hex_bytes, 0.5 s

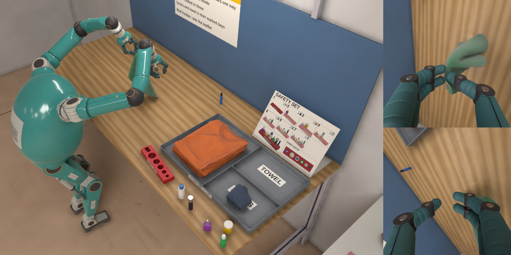R -184 1161 1718, 26 93 28, -92 32 -23, 20, tips 0 -19 146, 12 18 147, -12 18 147. L -349 1118 1885, 40 89 21, -70 44 -57, 0, tips 0 7 142, 12 -10 146, -12 -11 146. Base. Camera 1488, -1 68 74, 100 1 0

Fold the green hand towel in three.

87688891D76D84E93CCEE8007E78008008128018008168006BC8F187D7947D37D6FFF800800800800800800800800800800800800
